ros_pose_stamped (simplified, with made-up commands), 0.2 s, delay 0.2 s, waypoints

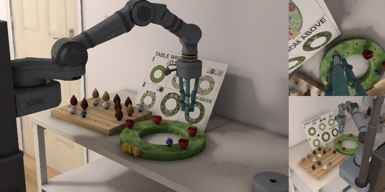R 597 -291 102, 0 0 -100, 9 -100 0, 26. Camera -645 -1271 649, 68 67 -30, 70 -71 1
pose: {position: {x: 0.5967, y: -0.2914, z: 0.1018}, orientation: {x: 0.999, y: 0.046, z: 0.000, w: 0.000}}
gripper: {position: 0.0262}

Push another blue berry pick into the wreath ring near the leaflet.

pose: {position: {x: 0.5967, y: -0.2914, z: 0.0668}, orientation: {x: 0.999, y: 0.042, z: 0.001, w: -0.001}}
gripper: {position: 0.0203}
